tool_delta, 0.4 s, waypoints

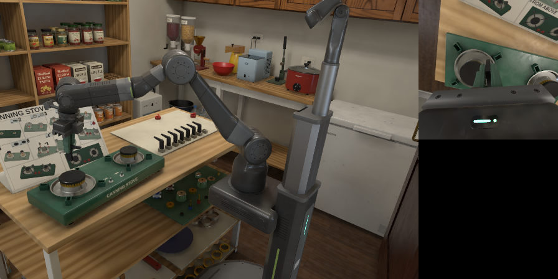R -472 546 1036, -14 99 4, 25 0 97, 9. Base. Camera 732, 3 42 91, 100 -7 0

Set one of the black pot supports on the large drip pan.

R532415528507500454491 B500500500
